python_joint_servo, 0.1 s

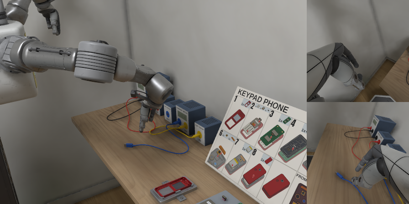R joints 56 86 -77 118 121 -43 -35, 460 -322 91, -32 10 -94, 43 90 -5, 8, tips 16 33 134, 17 68 136, 6 47 80, -11 44 71. L joints 136 53 -86 136 -55 101 -8, 288 128 432, 5 -7 -100, -35 -93 4, 10, tips 17 -32 122, 18 -69 123, 7 -47 80, -11 -43 71. Torso joints 763. Base. Camera 4 -1395 670, 40 83 -38, 88 -46 -8
right.servo_j([0.982, 1.498, -1.348, 2.055, 2.110, -0.756, -0.607])
right.gripper.move(0.008)
right.move_thumb(0.016, 0.033, 0.134)
right.move_index(0.017, 0.068, 0.136)
right.move_middle(0.006, 0.047, 0.080)
right.move_ring(-0.011, 0.044, 0.071)
left.servo_j([2.371, 0.922, -1.498, 2.366, -0.952, 1.768, -0.148])
left.gripper.move(0.010)
left.move_thumb(0.017, -0.032, 0.122)
left.move_index(0.018, -0.069, 0.123)
left.move_middle(0.007, -0.047, 0.080)
left.move_ring(-0.011, -0.043, 0.071)
torso.move(0.763)
base.move(0.000, 0.000, 0.000)

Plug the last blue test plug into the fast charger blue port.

right.servo_j([0.914, 1.491, -1.320, 1.996, 2.247, -0.730, -0.634])
right.move_thumb(0.016, 0.032, 0.135)
right.move_index(0.016, 0.068, 0.136)
right.move_middle(0.007, 0.047, 0.079)
left.move_thumb(0.017, -0.032, 0.123)
